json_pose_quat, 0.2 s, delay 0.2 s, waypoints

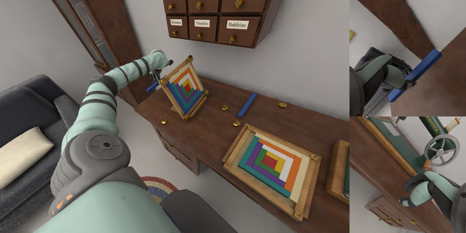R 323 -548 78, 0 0 -100, 100 0 0, 24, tips 12 21 104, 20 58 105, 5 58 105. L 534 624 96, 0 0 -100, -2 -100 0, 15, tips 13 -25 104, 20 -53 105, 5 -53 105. Base. Head 43 41. Camera 178 50 521, 38 52 -77, 66 -73 -16
{"right": {"position": [0.323, -0.548, 0.078], "rotation": [0.001, -0.707, -0.707, -0.001], "gripper": 0.024, "thumb": [0.012, 0.021, 0.104], "index": [0.020, 0.058, 0.105], "middle": [0.005, 0.058, 0.105]}, "left": {"position": [0.534, 0.624, 0.096], "rotation": [0.002, -1.000, 0.009, 0.000], "gripper": 0.015, "thumb": [0.013, -0.025, 0.104], "index": [0.020, -0.053, 0.105], "middle": [0.005, -0.053, 0.105]}, "base": [0.000, 0.000, 0.000], "head": [0.752, 0.722]}

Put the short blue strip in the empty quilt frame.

{"right": {"position": [0.324, -0.548, 0.077], "gripper": 0.025, "index": [0.020, 0.056, 0.105]}, "left": {"position": [0.529, 0.570, 0.200], "rotation": [-0.004, -0.999, 0.051, -0.019], "gripper": 0.001, "thumb": [0.015, -0.039, 0.099], "index": [0.019, -0.046, 0.103], "middle": [0.005, -0.046, 0.102]}, "base": [0.001, 0.000, 0.000], "head": [0.747, 0.722]}
